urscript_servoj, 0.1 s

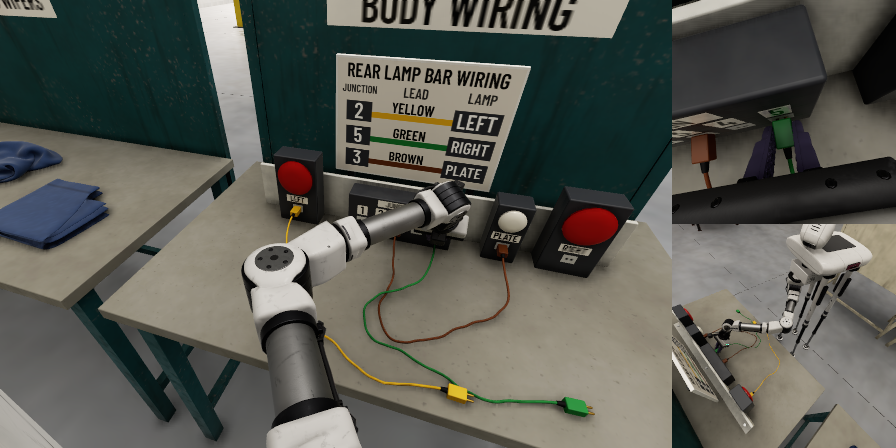R joints -53 85 90 85 119 65 -48, 929 123 59, 54 9 -83, 18 -98 1, 21. Torso joints 620. Base. Camera 244 41 604, 69 38 -62, 48 -88 0
servoj([-0.9211, 1.4841, 1.5683, 1.4819, 2.0751, 1.1429, -0.8407])
rq_move(207)
set_torso([0.620])
set_base([0.000, 0.000, 0.0000])

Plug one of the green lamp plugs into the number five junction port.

servoj([-0.9045, 1.4791, 1.5669, 1.4445, 2.0854, 1.1178, -0.8280])
rq_move(255)
set_base([0.000, 0.000, 0.0002])
